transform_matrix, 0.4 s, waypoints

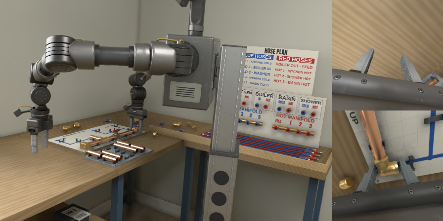R 401 -418 16, 0 1 -100, 94 -33 0, 51. L 580 278 92, 0 0 -100, 2 -100 0, 60. Base. Camera -145 1444 542, 20 -96 -20, -97 -21 7
right matrix: 0.332 0.943 -0.001 0.401 0.943 -0.332 0.006 -0.418 0.005 -0.003 -1.000 0.016; gripper: 0.051
left matrix: 1.000 0.022 0.003 0.580 0.022 -1.000 -0.001 0.278 0.003 0.001 -1.000 0.092; gripper: 0.060
base: 0.000 0.000 0.000

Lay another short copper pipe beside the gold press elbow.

right matrix: 0.348 0.937 0.001 0.400 0.937 -0.348 0.004 -0.416 0.004 0.000 -1.000 0.047
left matrix: 1.000 0.022 0.001 0.580 0.022 -1.000 0.000 0.278 0.001 0.000 -1.000 0.092
